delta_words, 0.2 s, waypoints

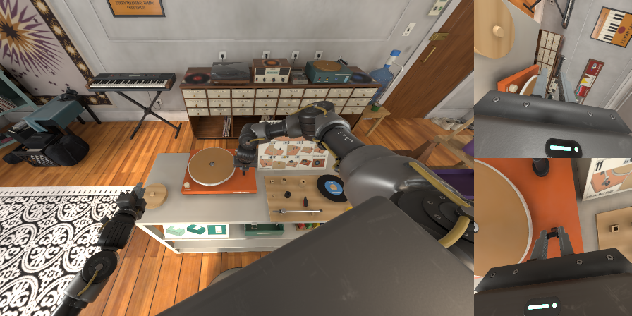R 38 675 521, -1 94 34, 100 0 2, 21. L -405 585 343, -13 25 96, -4 -97 25, 22. Base. Head -24 49. Camera 791, 0 75 66, 100 0 0

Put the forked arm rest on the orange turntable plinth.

R down 6 tipaway 0 close 21 L right 0 B500500500
